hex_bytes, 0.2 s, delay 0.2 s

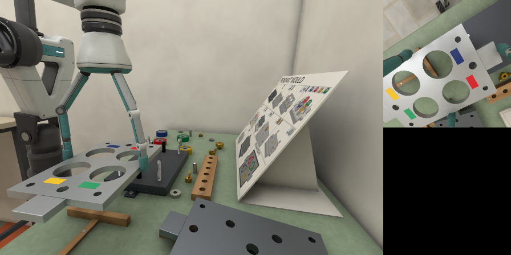R -146 134 337, 0 100 0, 95 0 30, 158, tips 0 -73 204, 83 50 199, -70 51 202. Base. Camera 1066, 0 24 97, 100 -2 0

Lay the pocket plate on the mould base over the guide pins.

9A29107FE7FD7F680D2DD800800800800800800800800800800800800
